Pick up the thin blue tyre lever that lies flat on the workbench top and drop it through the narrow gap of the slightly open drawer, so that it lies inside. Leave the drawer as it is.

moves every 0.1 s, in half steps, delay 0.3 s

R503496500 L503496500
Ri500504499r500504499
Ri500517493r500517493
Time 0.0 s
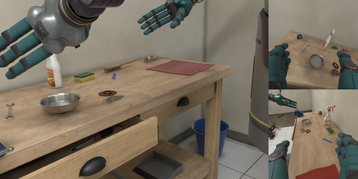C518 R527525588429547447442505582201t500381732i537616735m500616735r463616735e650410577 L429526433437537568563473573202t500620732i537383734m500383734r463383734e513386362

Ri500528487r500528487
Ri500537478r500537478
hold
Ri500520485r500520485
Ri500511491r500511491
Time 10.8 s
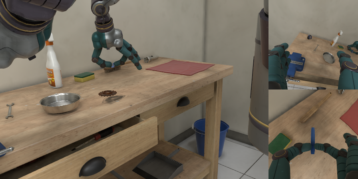C518 R465574580506588547600491503009t500479708i537634727m500516711r463635727e552439511 L416525395437537568563473573202t500620732i537383734m500383734r463383734e514390352

R505472460496510504500
R504460431494516509500e507464490
R506460411493520510500t500504498i500497501m500495498r500497502e508460486
R506462397492522511500i500494503m500494497r500494503
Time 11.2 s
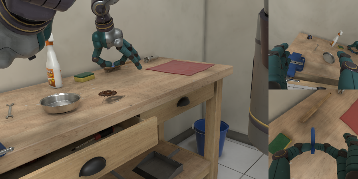C518 R466573578506588546600492502009t500479708i537634727m500516711r463635727e552436510 L416525395437537568563473573202t500620732i537383734m500383734r463383734e514390352

R506468388490522510500t500505498i500493503m500493497r500493504
R506474385490524510500t500505497i500494503m500492496r500493503e504474479
R506478385489524509500t500506497m500491496
R508484387489524509500i500497502r500497501
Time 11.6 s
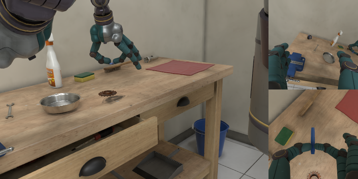C518 R466566559504591542599501488009t500479708i537631729m500516711r463631729e555423505 L416525395437537569563473573202t500620732i537383734m500383734r463383734e514390352

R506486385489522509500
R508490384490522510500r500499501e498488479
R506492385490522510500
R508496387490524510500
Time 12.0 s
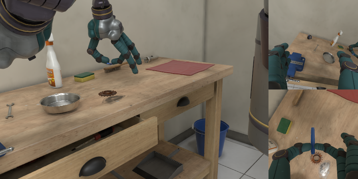C518 R467562536503594535596508472008t500479708i537626732m500516711r463625731e557416499 L416525395437537569563473573202t500620732i537383734m500383734r463383734e514390353

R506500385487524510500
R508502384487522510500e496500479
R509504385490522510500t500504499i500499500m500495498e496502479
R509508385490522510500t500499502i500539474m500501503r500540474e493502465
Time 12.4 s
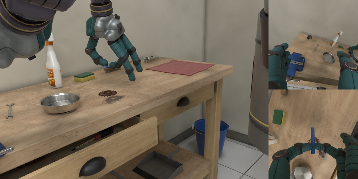C518 R467562512500596530589514456002t500481707i537625732m500512709r463624732e557411492 L416525395437537569563473573202t500620732i537383734m500383734r463383734e514390353

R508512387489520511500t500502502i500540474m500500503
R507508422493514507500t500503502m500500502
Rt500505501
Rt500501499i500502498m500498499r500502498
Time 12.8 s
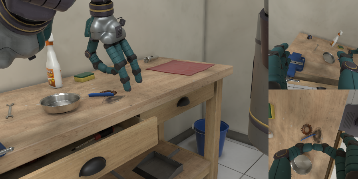C518 R468564489497597524579517441000t500483707i537643722m500509709r463644722e557409485 L416525395437537568563473573202t500620732i537383734m500383734r463383734e514390353

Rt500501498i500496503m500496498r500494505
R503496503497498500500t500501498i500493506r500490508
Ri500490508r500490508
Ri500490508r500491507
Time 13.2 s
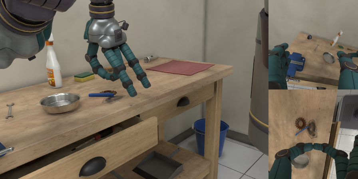C518 R468565482496597522576518437000t500485708i537664707m500510711r463664707e557409483 L416525395437537569563473573202t500620732i537383734m500383734r463383734e514390353

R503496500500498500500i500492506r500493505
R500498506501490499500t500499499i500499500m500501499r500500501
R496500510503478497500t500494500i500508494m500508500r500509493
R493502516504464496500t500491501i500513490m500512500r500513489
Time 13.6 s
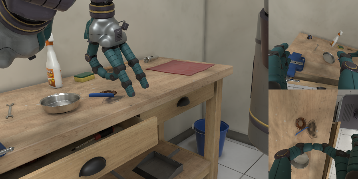C518 R468565482495598521576517438000t500485708i537653716m500509711r463652716e557409483 L416525395437537568563473573202t500620732i537383734m500383734r463383734e514390353

R490502518506454497500t500493500i500511491r500508493
R489502523506450497500r500507494
R489502523506448497500t500498500
R489502523506446494500t500499500i500504496r500506495
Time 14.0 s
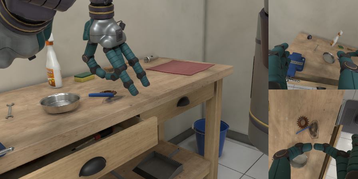C518 R466566484494597523587516454010t500479708i537662709m500517710r463656714e557411486 L416525395437537568563473573202t500620732i537383734m500383734r463383734e514390353

R489502526506446494500e497514525
R487502524506446497500i500506494r500503497
R487502524506448497500
R489502523504448496500
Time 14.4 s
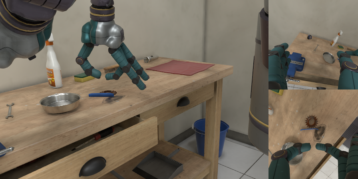C518 R463567489489596524599513491016t500476708i537660710m500521711r463662708e557412492 L416525395437537568563473573202t500620732i537383734m500383734r463383734e514390353

R487502524504448496500i500504496
R487504524504448496500i500504496
R487504524506448497500i500504496
R487504524506448497500i500504496
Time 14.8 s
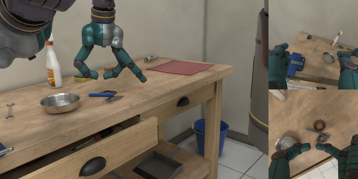C518 R460568494484596523595509530017t500476708i537660710m500521711r463664706e558414500 L416525395437537569563473573202t500620732i537383734m500383734r463383734e514390353

R489506523504448496500i500504496
R487506524504448496500i500504496e502526541
R487508524504448496500i500504496
R489508523504446496500i500504496
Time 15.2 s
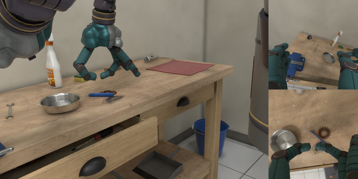C518 R456569498479596520577503564017t500476708i537658712m500521711r463664706e559417509 L416525395437537569563473573202t500620732i537383734m500383734r463383734e514390353

R490512521504448496500i500504496
R492514520504450496500i500508493
R492514517504454496500
R494510511503464497500
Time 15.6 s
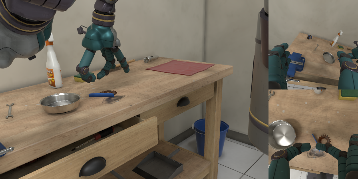C518 R453572503477596515547497588017t500476708i537656714m500521711r463664706e560422518 L416525395437537568563473573202t500620732i537383734m500383734r463383734e514390352

R499508507503476500500i500506494
R501502504501488501500
Ri500505496
Ri500506494
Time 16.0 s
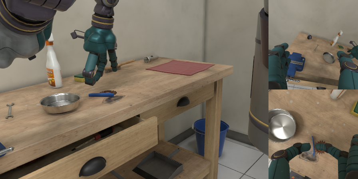C518 R451575506476596511517493598017t500476708i537661710m500521711r463664706e561428524 L416525395437537568563473573202t500620732i537383734m500383734r463383734e514390352

Ri500505495
Ri500501499
R501504501
R499516501
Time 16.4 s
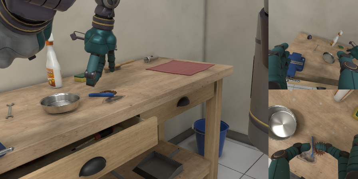C518 R451576506475596511514493599017t500476708i537664707m500521711r463664706e561428525 L416525395437537568563473573202t500620732i537383734m500383734r463383734e514390352

R499532504
R499544504
R501550501
R503548500e480540486
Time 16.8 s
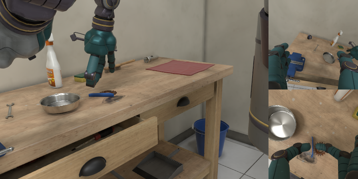C518 R451578507475596511514493599017t500476708i537664706m500521711r463664706e560431524 L416525395437537568563473573202t500620732i537383734m500383734r463383734e514390352

R503538500e484532487
R503526500e487526490
R503512500e493516493
hold
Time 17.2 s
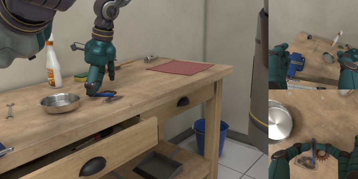C518 R450589507476597511514493599017t500476708i537664707m500521711r463664706e557438523 L416525395437537568563473573202t500620732i537383734m500383734r463383734e514390353

Rt500499502
hold
Rt500499503
hold
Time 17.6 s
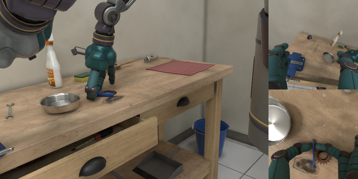C518 R450591507475596510514494599016t500477706i537664707m500521711r463664706e557439523 L416525395437537568563473573202t500620732i537383734m500383734r463383734e514390353

Rt500498503
R504502504t500501502m500497500
Rt500503501m500495500
Rt500504501m500495500
Rt500504501m500495500
Rt500503501m500495500
Rt500503501m500495500
Rt500503501m500495500
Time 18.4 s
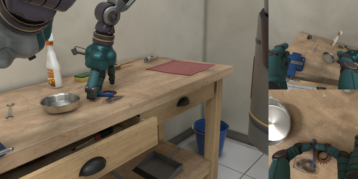C518 R450591507475596510514494599008t500480707i537664707m500517711r463664706e557439523 L416525395437537568563473573202t500620732i537383734m500383734r463383734e514390353

Rt500498500m500499499
Rt500500499i500497503m500497497r500496503
R504502501t500502499i500490508m500494496r500490508
R504498501t500504499i500490508m500492496r500490508
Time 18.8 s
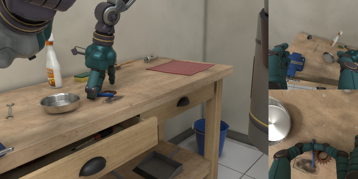C518 R450591507475596510514493599001t500483707i537664707m500513711r463664706e557439523 L416525395437537568563473573202t500620732i537383734m500383734r463383734e514390353

R504492501i500490508r500490508
R504484501t500504499i500490507r500490507
R504472499i500490507m500492496r500490507
R504462499i500489507m500494497r500489507
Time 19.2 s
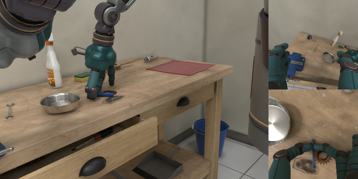C518 R450591507475596510514493599000t500483706i537655714m500511710r463656713e557439523 L416525395437537568563473573202t500620732i537383734m500383734r463383734e514390353

R504456496t500502500i500489507m500496498r500489507
R504452496t500501500i500489506m500497499r500489506
R506452494i500491505r500491506
R506454494i500494503m500496498r500493504
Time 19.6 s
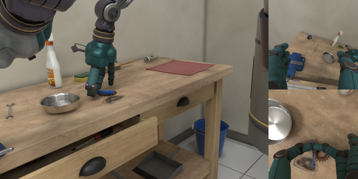C518 R450586507475596511514493599000t500483707i537643722m500511710r463644721e559434523 L416525395437537569563473573202t500620732i537383734m500383734r463383734e514390353

R503460494t500502499i500495503m500495497r500494504
R506470494t500503499i500494503m500494497r500493503
R506482497i500494503m500493496r500494503
Rt500502500m500496498
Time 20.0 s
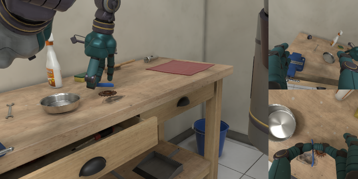C518 R451577506474596511514493599001t500482707i537633728m500512711r463633728e561428524 L416525395437537569563473573202t500620732i537383734m500383734r463383734e514390352

Ri500501499m500497498r500501499
Ri500504498r500504498
Rt500502499i500506497r500506497
R506494494501496501500i500505498r500505498
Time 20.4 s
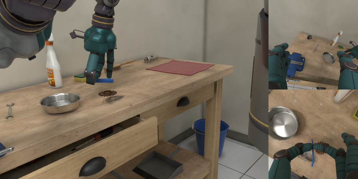C518 R451574505475596511514493599001t500482707i537627731m500511711r463627731e561427524 L416525395437537569563473573202t500620732i537383734m500383734r463383734e514390353

R511494483501492504500
R520492469501486507500
R527492459503480508500i500499500m500495497r500499500e506468486
R534488449504472513500i500495502m500494497r500496502
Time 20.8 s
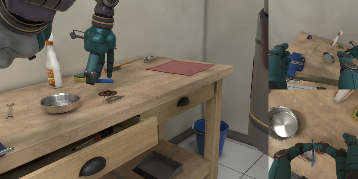C518 R451574505475596511513492599001t500483707i537633728m500512711r463633728e562426524 L416525395437537568563473573202t500620732i537383734m500383734r463383734e514390353

R536488440504468513500t500503498i500494503m500494496r500494503
R541488436506468514500t500504498i500494503m500493496r500494503
R539490435506468514500i500495502m500492496r500495502
R541490433504466513500t500504498m500492496
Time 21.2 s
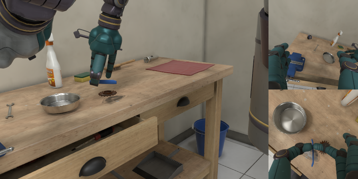C518 R456573495465593508497490599001t500483707i537631729m500512711r463631729e564416520 L416525395437537569563473573202t500620732i537383734m500383734r463383734e513390352

R539492438504468510500t500505498i500498501m500491496r500498501
R541496439504468510500
R542498438504468513500
R543500436504466513500
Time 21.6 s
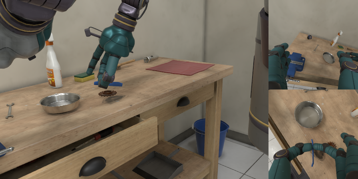C518 R462571482455589502475485596000t500483707i537625732m500511711r463625732e566407513 L416525395437537569563473572202t500620732i537383734m500383734r463383734e513390352

R541500436503466514500
R538506436503466514500 L503496500
R536514438503466514500 L503496500
R531530446503466514500
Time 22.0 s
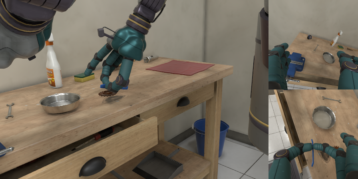C518 R470571469447585495455477586000t500483707i537625732m500511711r463625732e568411521 L416525395437537569563473572202t500620732i537383734m500383734r463383734e513390352

R521546465503466514500
R511560483500474511500e493602561
R503560497497486506500
R500550503
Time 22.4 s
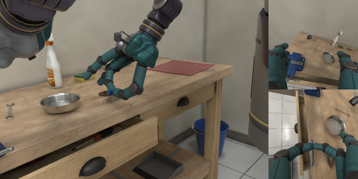C518 R476575456441579485439468572000t500483707i537625732m500511711r463625732e567422530 L416525395437537569563473573202t500620732i537383734m500383734r463383734e513390353

R500536503
R503520503
R503508503
Rt500504498i500499500m500492496r500499500
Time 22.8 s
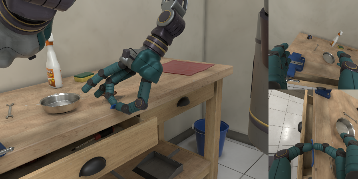C518 R476587455440577479433466566000t500483707i537625732m500511711r463625732e565436536 L416525395437537568563473573202t500620732i537383734m500383734r463383734e514390353

Rt500503499m500495497
Rt500502499i500503499m500496498r500503499
R501496501501498501500t500501499m500497498
Ri500501500m500499499r500501500
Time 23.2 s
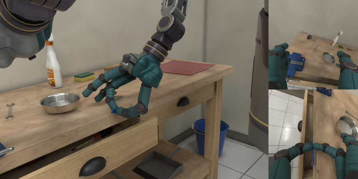C518 R476589455440577479434466567000t500483707i537624732m500511711r463624732e565438537 L416525395437537568563473573202t500620732i537383734m500383734r463383734e514390352

Rt500499500i500497501m500500499r500497501
Rt500499500m500501500
Rt500498500m500501500
Rt500497500m500502500
Rt500494500i500508497m500507499r500508497
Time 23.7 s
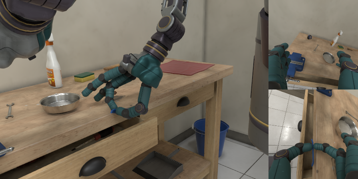C518 R475589455440577479433465566002t500482707i537625732m500513711r463625732e565438537 L416525395437537568563473573202t500620732i537383734m500383734r463383734e513390352

Rt500491500i500521489m500511499r500521488
Rt500494500i500522488m500509499r500522488
Rt500497500i500522486m500505500r500522487
Ri500521485r500518487
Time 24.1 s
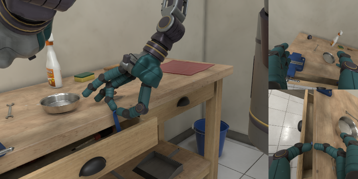C518 R475589455440577479433465566010t500478708i537628731m500517711r463628731e565438537 L416525395437537568563473573202t500620732i537383734m500383734r463383734e513390352

Ri500517487r500515488
R503494500t500498500i500511491m500502500r500507494
R503482500t500493500m500508500r500504496
R506464500t500487501m500513500r500504496
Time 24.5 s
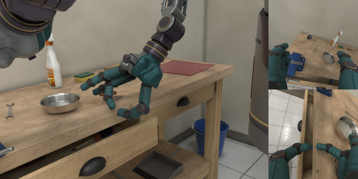C518 R475589455440577479433465566021t500474707i537656713m500523710r463655715e565438537 L416525395437537568563473573202t500620732i537383734m500383734r463383734e513390352

R507442501t500485508i500501499m500517511r500506494
R509426503t500482522m500513519r500507494
R511420503t500482523m500518522
R513418504t500481516m500516513r500507494
